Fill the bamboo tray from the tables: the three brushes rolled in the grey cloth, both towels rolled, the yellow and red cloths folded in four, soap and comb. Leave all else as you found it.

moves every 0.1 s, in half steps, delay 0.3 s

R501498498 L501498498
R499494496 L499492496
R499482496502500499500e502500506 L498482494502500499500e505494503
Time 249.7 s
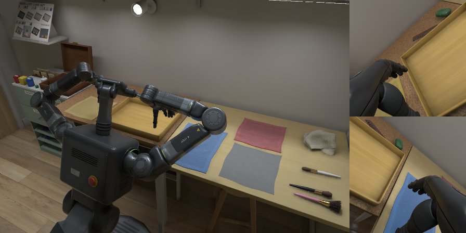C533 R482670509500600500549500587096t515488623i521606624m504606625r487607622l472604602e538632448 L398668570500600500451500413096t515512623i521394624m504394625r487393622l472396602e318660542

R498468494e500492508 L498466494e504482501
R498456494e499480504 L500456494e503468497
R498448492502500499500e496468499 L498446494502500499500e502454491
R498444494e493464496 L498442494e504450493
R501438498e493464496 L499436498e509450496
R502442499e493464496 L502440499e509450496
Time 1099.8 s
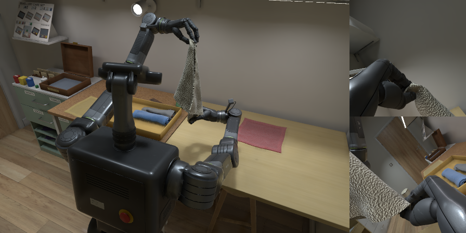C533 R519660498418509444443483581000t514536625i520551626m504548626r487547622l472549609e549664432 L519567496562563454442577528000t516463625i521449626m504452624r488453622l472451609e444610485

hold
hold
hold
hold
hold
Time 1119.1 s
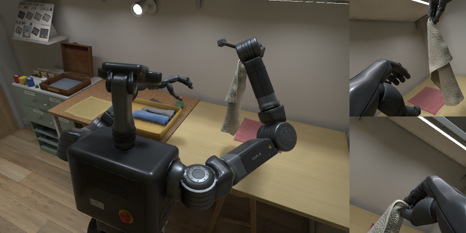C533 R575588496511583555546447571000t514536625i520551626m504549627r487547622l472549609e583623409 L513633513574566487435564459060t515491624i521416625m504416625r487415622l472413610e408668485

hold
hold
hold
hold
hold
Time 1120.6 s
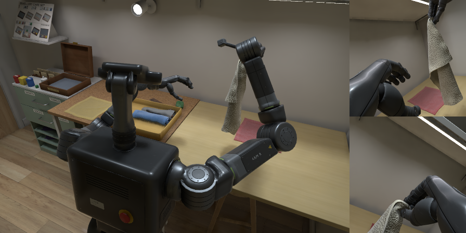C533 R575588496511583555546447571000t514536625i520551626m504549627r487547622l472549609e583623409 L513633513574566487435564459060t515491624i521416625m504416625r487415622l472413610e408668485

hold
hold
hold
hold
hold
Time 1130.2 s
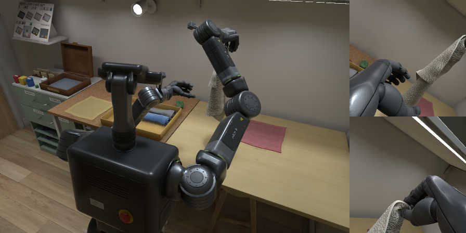C533 R558581517529583548568447551000t513536625i520551626m504549627r487547622l472549609e557607430 L518624497595530511509509401060t515491624i521416625m504416625r487415622l472413610e429675479

R498498499500506500500 L502496499500496500500e499494504
R496498499500512500500 L504496501501492498500e500488508
R494498500500514500500 L505496503501490498500
R494498500500514500500 L505498503499490498500e500486508
R496498499501516502500 L507496502500490500500e501480510
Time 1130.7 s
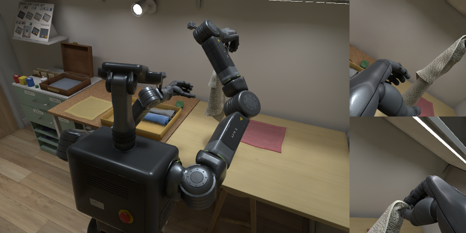C533 R558581517531583547570447548000t513536625i520551626m504549627r487547622l472549609e556606431 L519623497595530514512509401060t515491624i521416625m504416625r487415622l472413610e429673480

R496498499501516502500 L507496502500490500500e499478513
R498500499500514500500 L507498502502492499500e503484510
R496498499500514500500 L507496502501492498500e503484510
R496498499500514500500 L507498502499490498500e504482507
R496498499501514502500 L505496503499490498500e504480507
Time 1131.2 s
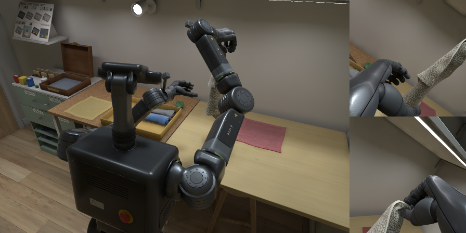C533 R557581517535583543576448540000t513537625i520551626m504549627r487547622l472549609e552604433 L520623499593529521519509402060t515491624i521416625m504416625r487415622l472413610e430670482

R496498499500514500500 L507496502499490498500e506480509
R498498499500516500500 L507498502502490499500
R496498499500516500500 L507496502502490499500e511486503
R498498499501514502500 L507496502500490500500
R496500499501514502500e474486503 L507496502499490498500
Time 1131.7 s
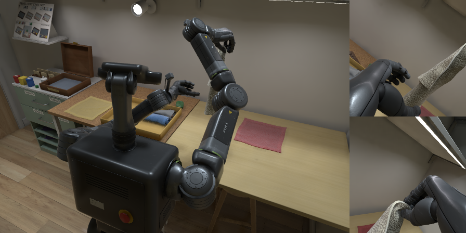C533 R556582518540584537580448529000t513537625i520551626m504549627r487547622l472549609e545601435 L522623500592527529528509404060t515491624i521416625m504416625r487415622l472413610e431665484

R498500499501514502500 L506498500501492498500
R496498499500514500500 L507498502502492499500
R496498499500514500500e468482502 L507496502500490500500
R496498499500514500500 L507496502499490498500
R498498499502514501500 L506496500501490498500
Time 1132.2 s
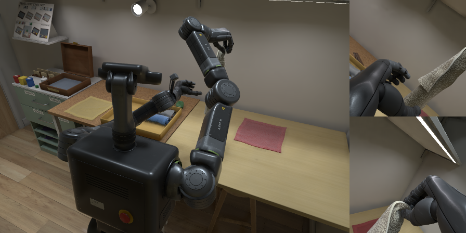C533 R556582518543584532584449519000t513537625i520551626m504550627r487547622l472549609e538598436 L524623502589526537535509407060t515491624i521416625m504416625r487415622l472413610e435663484

R496500499501514502500e457486503 L507498502501490498500
R496498499500514500500 L507496502500492500500
R498496499500510500500 L504496501500494500500
hold
hold
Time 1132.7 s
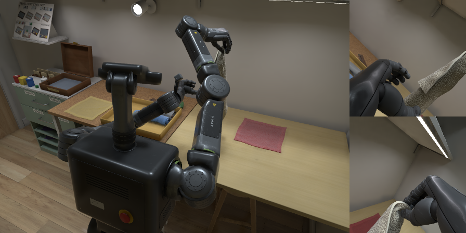C533 R555582518546584527586450510000t513537625i520551626m504550627r487547622l472549609e531595437 L525623503587525544543509410060t515491624i521416625m504416625r487415622l472413610e439663483

hold
hold
hold
R500498494
R502500493
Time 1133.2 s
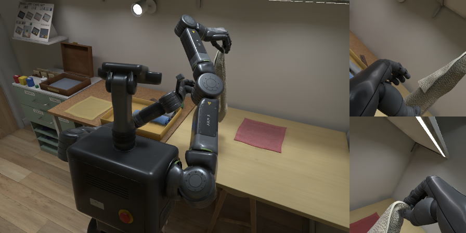C533 R555582518547584526586450507000t513537625i520551626m504550627r487547622l472549609e527594437 L526622503586525545544509411060t515491624i521416625m504416625r487415622l472413610e440662483

hold
hold
hold
hold
hold
hold
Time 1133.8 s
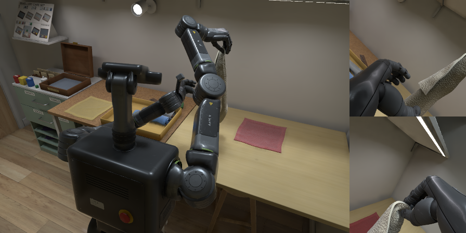C533 R556582518547584526586450507000t513537625i520551626m504550627r487547622l472549609e528594437 L526622503586525545544509411060t515491624i521416625m504416625r487415622l472413610e440662483

hold
hold
hold
hold
hold
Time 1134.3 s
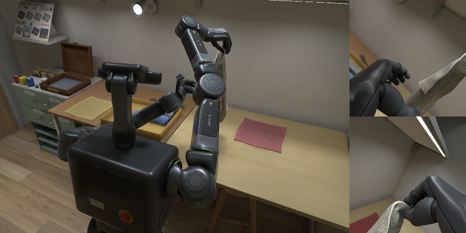C533 R556582518547584526586450507000t513537625i520551626m504550627r487547622l472549609e528594437 L526622503586525545544509411060t515491624i521416625m504416625r487415622l472413610e440662483

hold
hold
hold
hold
hold
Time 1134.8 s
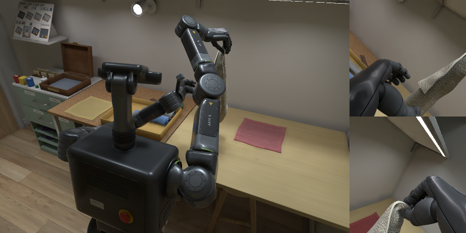C533 R555582518547584526586450507000t513537625i520551626m504550627r487547622l472549609e528594437 L526622503586525545544509411060t515491624i521416625m504416625r487415622l472413610e440662483

hold
hold
hold
hold
hold
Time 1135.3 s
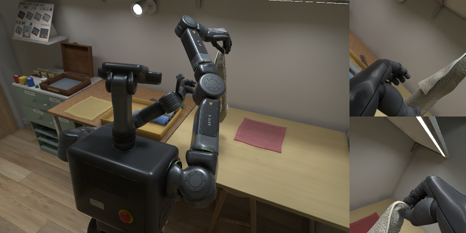C533 R555582518547584526586450507000t513537625i520551626m504550627r487547622l472549609e528594437 L526622503586525545544509411060t515491624i521416625m504416625r487415622l472413610e440662483

hold
hold
hold
hold
hold
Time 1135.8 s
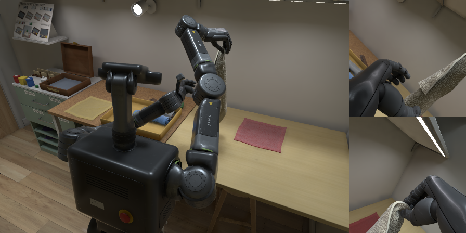C533 R555582518547584526586450507000t513537625i520551626m504550627r487547622l472549609e528594437 L526622503586525545544509411060t515491624i521416625m504416625r487415622l472413610e440662483

hold
hold
hold
hold
hold
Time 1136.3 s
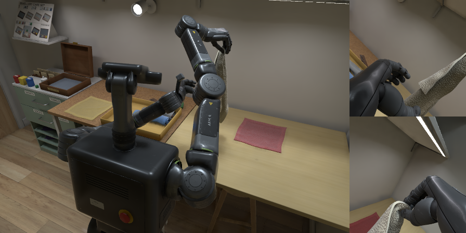C533 R556582518547584526586450507000t513537625i520551626m504550627r487547622l472549609e528594437 L526622503586525545544509411060t515491624i521416625m504416625r487415622l472413610e440662483

hold
hold
hold
hold
hold
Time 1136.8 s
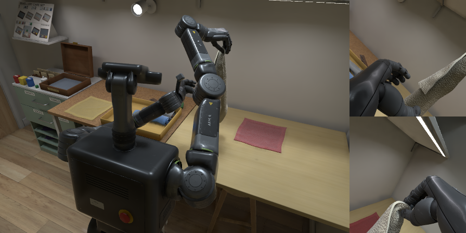C533 R556582518547584526586450507000t513537625i520551626m504550627r487547622l472549609e528594437 L526622503586525545544509411060t515491624i521416625m504416625r487415622l472413610e440662483

hold
hold
hold
hold
hold
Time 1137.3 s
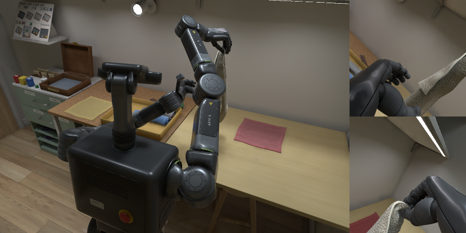C533 R556582518547584526586450507000t513537625i520551626m504550627r487547622l472549609e528594437 L526622503586525545544509411060t515491624i521416625m504416625r487415622l472413610e440662483

R500496494502490499500e537500492 L490500503500508500500
R503498489501480498500 L479504507500514500500
R506500484499476498500e583506478 L471504509500518500500
R504502484498476501500e569508478 L471504509500520500500
R504500484500476500500 L471502509500520500500
R504500484500474500500 L470504510500518500500e437510506
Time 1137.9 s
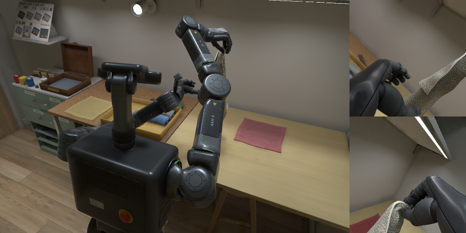C533 R556582518546584530585449512000t513537625i520551626m504550627r487547622l472549609e535594435 L524623504588525541540509409060t515491624i521416625m504416625r487415622l472413610e436663483

R504500484499474498500 L471504509500518500500e439508505
R504498484499474498500 L473502509500518500500e439506503
R505500486499476498500 L473504509500520500500
R505498486500476500500 L473502509502520499500
R503500487500474500500 L471506509500518500500
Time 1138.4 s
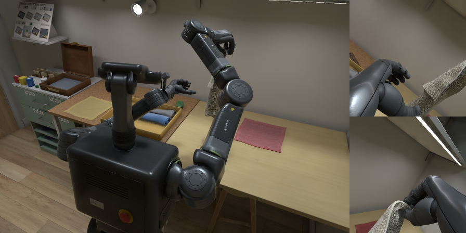C533 R556583514539583539579448532000t513537625i520551626m504550627r487547622l472549609e553598429 L517624507593525525524509403060t515491624i521416625m504416625r487415622l472413610e419667485

R505500486500474500500 L473504509500518500500
R505500486499476498500 L473502509500518500500
R505498486501476498500 L473502509500520500500
R500500484502474499500 L478504512500520500500
R497500482500472500500 L483502515500520500500
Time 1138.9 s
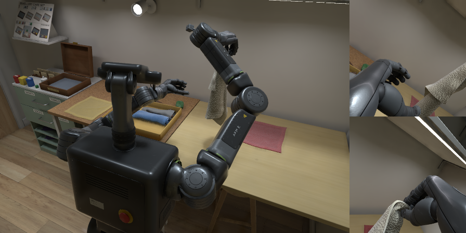C533 R557583512530583546570448548000t513536625i520551626m504549627r487547622l472549609e563602424 L511626509596525510507509401060t515491624i521416625m504416625r487415622l472413610e405667485

R495502481500470500500 L488502516500520500500
R495502481500470500500 L488502516500520500500e458482498
R495502481501470502500 L487502514502520499500
R495500481500472500500 L486500516502520499500
R493500481500472500500 L488502516500520500500
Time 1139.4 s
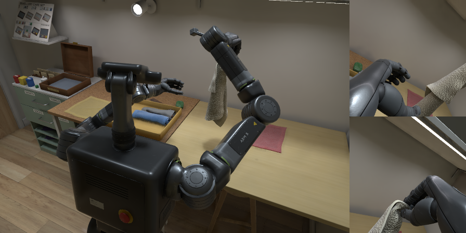C533 R557584509521583552558447561000t514536625i520551626m504549627r487547622l472549609e570606419 L506627512597525495492509401060t515491624i521416625m504416625r487415622l472413610e396666484

R493500481500470500500 L488500516500520500500
R495502481500470500500 L488502516500520500500
R495502481500470500500 L488502516500520500500
R495502481501472502500 L488502516500520500500
R493502481501472502500 L488500516500520500500e491482504
